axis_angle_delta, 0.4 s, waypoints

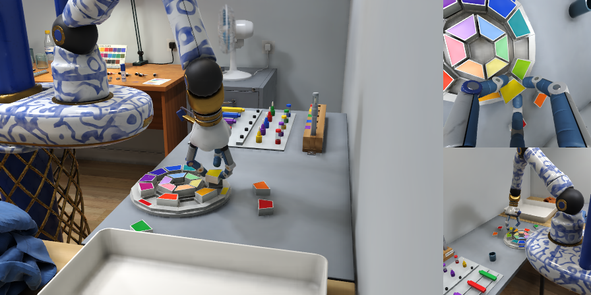R 459 -124 849, -3 38 -92, 87 47 16, 30, tips 0 -25 147, 16 10 145, -21 13 147. Base. Camera 716 -1038 1253, -24 91 -35, 97 25 -1

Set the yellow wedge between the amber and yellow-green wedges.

position: 0.0 0.0 -0.6; rotation: 0.46 0.75 0.47 0.2; gripper: 1.6; thumb: 0.0 0.5 -0.1; index: 0.0 0.0 0.0; middle: 0.4 -0.6 -0.2
base: 0.0 0.0 0.0
